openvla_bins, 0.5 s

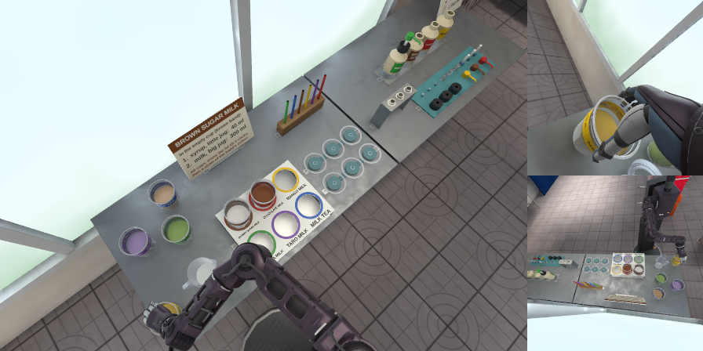R -310 453 939, -2 38 92, -94 -32 11, 81, tips 12 -8 104, 18 97 99, 3 90 103, -13 86 101, -24 93 82. Base. Camera 1186, 2 -38 -93

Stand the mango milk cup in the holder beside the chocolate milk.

128 123 117 128 128 128 233 127 128 128 128 128 128 128 127 128 128 128 128 128 128 128 128 128 128
